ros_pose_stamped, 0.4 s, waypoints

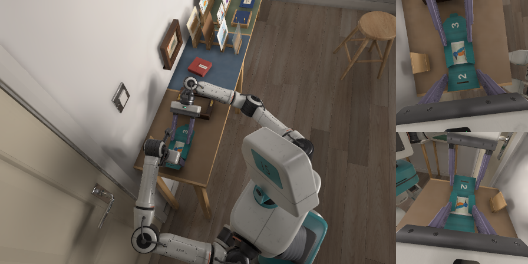R 525 -47 38, -27 77 -59, 94 33 0, 64. L 488 59 42, 7 -20 -98, -94 -33 -1, 90. Base. Camera 40 296 1151, 35 -33 -88, -80 -59 -10
right_pose: {position: {x: 0.5250, y: -0.0468, z: 0.0381}, orientation: {x: -0.515, y: -0.726, z: -0.264, w: 0.371}}
right_gripper: {position: 0.0638}
left_pose: {position: {x: 0.4883, y: 0.0592, z: 0.0424}, orientation: {x: 0.811, y: -0.576, z: 0.087, w: 0.059}}
left_gripper: {position: 0.0900}
base: {forward: 0.0000, left: 0.0000, turn_left: 0.000}

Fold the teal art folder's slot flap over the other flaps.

right_pose: {position: {x: 0.5250, y: -0.0471, z: 0.0362}, orientation: {x: -0.516, y: -0.727, z: -0.262, w: 0.370}}
left_pose: {position: {x: 0.4936, y: 0.0455, z: 0.0478}, orientation: {x: 0.815, y: -0.578, z: -0.033, w: -0.026}}
left_gripper: {position: 0.0872}
